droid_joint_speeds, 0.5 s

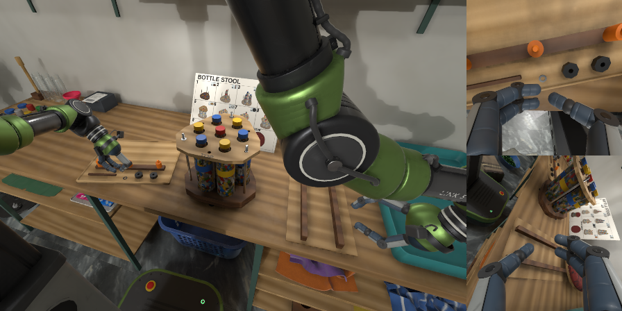R joints 78 22 57 0 -106 -121, 231 -566 178, 41 74 -54, 63 19 75, 32, tips 0 -25 145, 12 24 147, -12 24 147. L joints 15 -14 86 41 -89 65, 325 201 53, -1 -6 -100, -6 -100 6, 10, tips 0 14 130, 12 -13 130, -12 -13 131. Torso joints 844. Base. Camera -124 -343 604, 74 18 -64, 24 -97 0

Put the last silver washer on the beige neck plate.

[0.00, 0.00, 0.00, 0.00, 0.00, 0.00, 0.75, 0.000, 0.000, 0.000, 0.000, 0.000, 0.000, 0.000, 0.000, 0.000, 0.00, 0.02, -0.06, 0.00, 0.03, -0.02, 0.91, 0.000, 0.000, 0.000, 0.000, 0.000, 0.000, 0.000, 0.000, 0.000, 0.000, 0.000, 0.000, 0.000]
